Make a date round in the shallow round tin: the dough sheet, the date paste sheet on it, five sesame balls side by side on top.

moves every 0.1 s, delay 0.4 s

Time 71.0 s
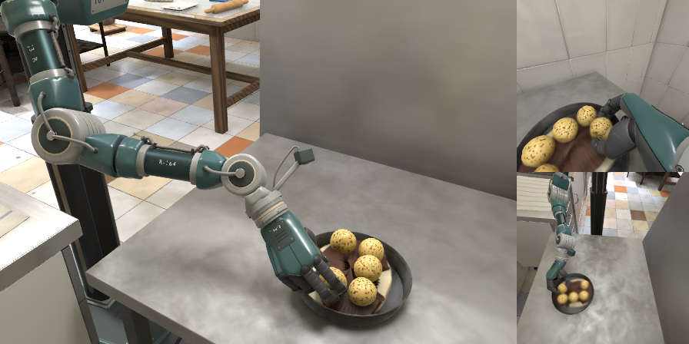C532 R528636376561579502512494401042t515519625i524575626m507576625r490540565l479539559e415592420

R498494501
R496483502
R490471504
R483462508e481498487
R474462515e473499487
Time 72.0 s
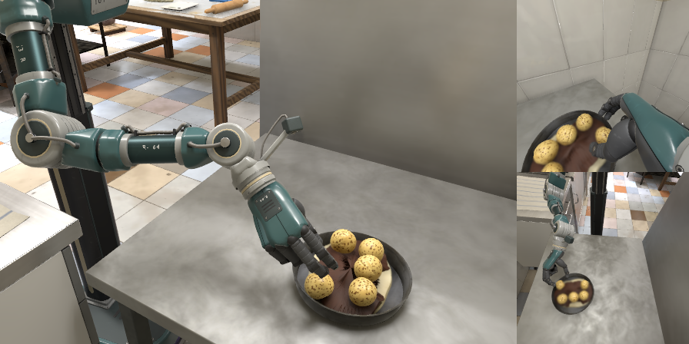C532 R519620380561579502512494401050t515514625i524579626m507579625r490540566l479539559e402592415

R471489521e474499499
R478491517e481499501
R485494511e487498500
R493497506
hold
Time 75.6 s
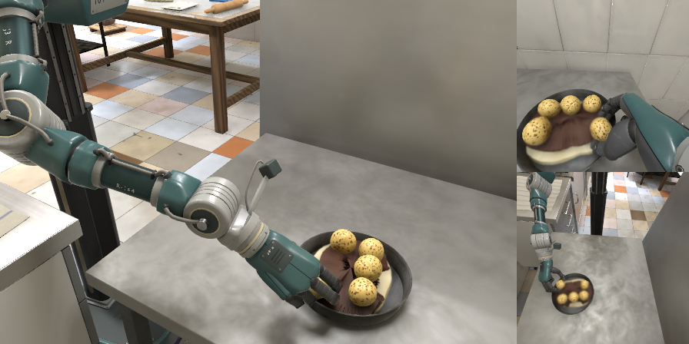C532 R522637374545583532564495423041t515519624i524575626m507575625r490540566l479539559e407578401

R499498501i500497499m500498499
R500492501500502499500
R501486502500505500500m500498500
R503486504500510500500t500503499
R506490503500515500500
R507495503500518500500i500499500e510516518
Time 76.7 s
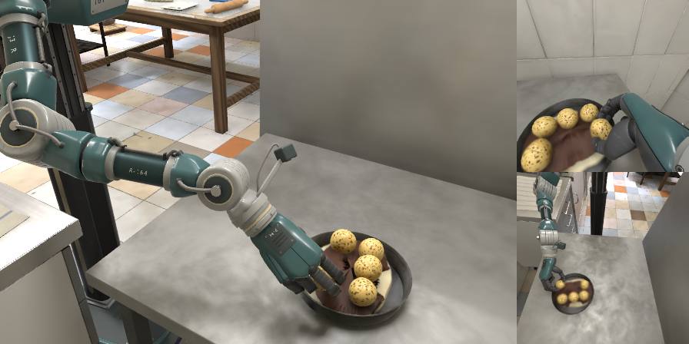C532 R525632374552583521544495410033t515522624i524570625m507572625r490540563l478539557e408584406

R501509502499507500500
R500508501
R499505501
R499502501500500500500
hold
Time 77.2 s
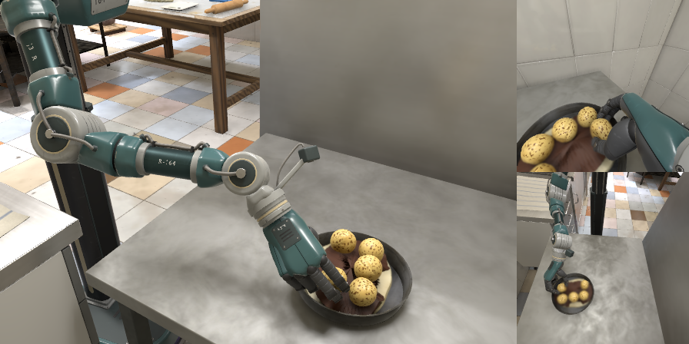C532 R528636375555583505518495402033t515523624i524570625m507572625r490540563l478539557e416590418

hold
R502500502500502504500
R503500502500504507500
R503500502499503505500
hold
hold
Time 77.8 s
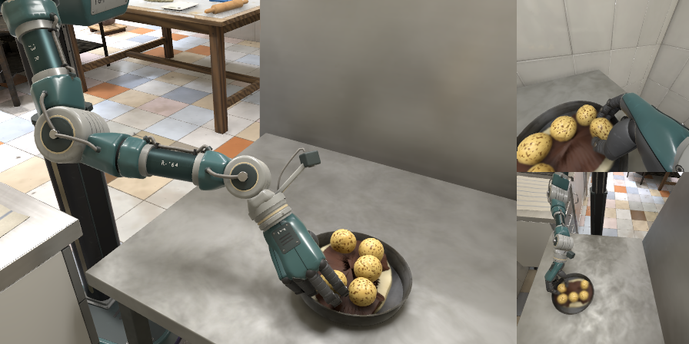C532 R528637374555583505517494402033t515523624i524570625m507572625r490540563l478539557e418590419

hold
hold
hold
Rt500500501
Rt500497500i500504500m500503500r500500501l501500501
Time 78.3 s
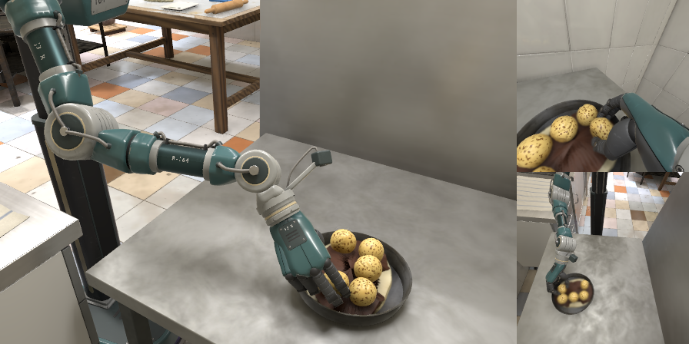C532 R529638374550587502514495401032t515523624i524570625m507571625r490540563l478539557e421590420

Rt500493500i500508500m500507500r500500502
Rt500492500i500508500m500507500l500500502
Rr500500502
hold
hold
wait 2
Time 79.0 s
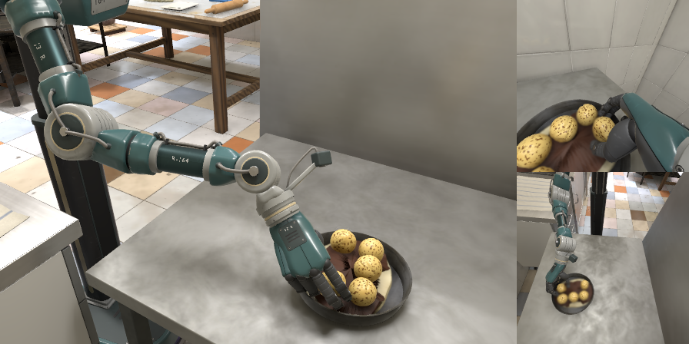C532 R529638374550587502514495401049t515515624i524579625m507579625r490540566l478539559e421590420

hold
R500493501
R500484501
R497471502
R492460505
R483459512e483499489
R471467519e472503490
R462477525e465507494
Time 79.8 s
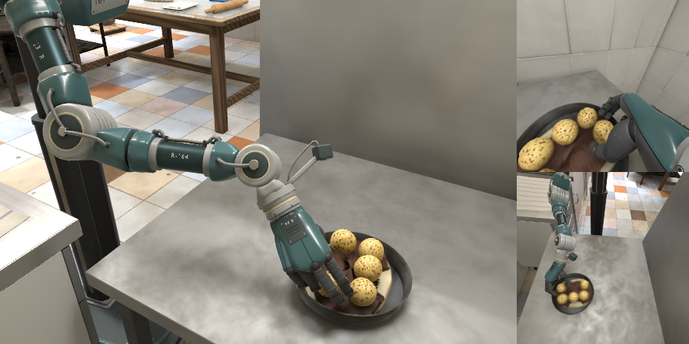C532 R529634374550587502514495401049t515514624i524579625m507579625r490540566l478539559e420589419

R459482527e463508497
R461485526e465506498
R465487524
R471490520
R477492515
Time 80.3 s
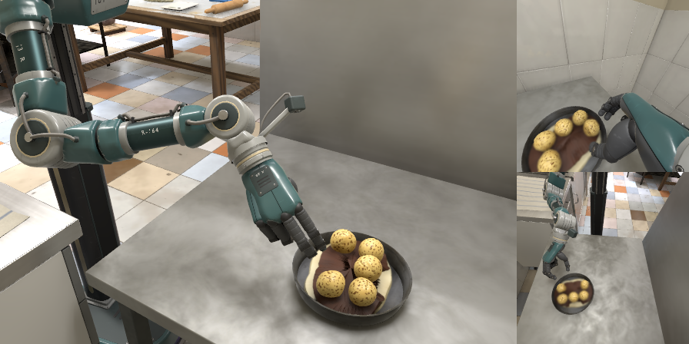C532 R516616383550587502514494401049t515514624i524579625m507579625r490540566l478539559e408591415

R485495510
R493498506
hold
hold
hold
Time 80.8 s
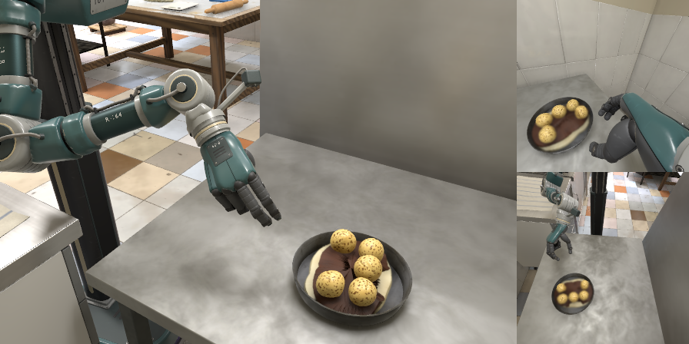C532 R500610393550587502514495401049t515514624i524579625m507579625r490540566l478539559e393593415

hold
hold
hold
hold
hold
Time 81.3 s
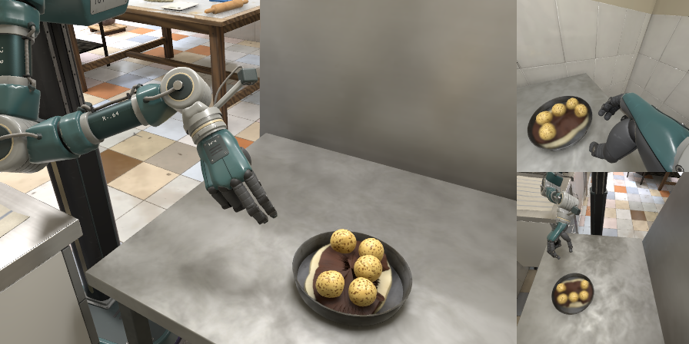C532 R499610393550587503514495401049t515514624i524579625m507579625r490540566l478539559e392594415

hold
hold
hold
hold
hold
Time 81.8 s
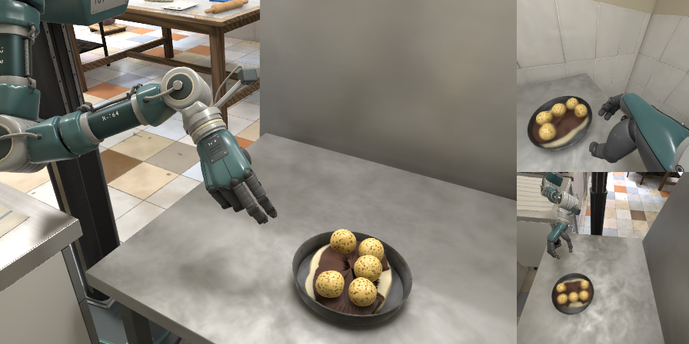C532 R499610393550587503514495401049t515514624i524579625m507579625r490540566l478539559e392594415

done
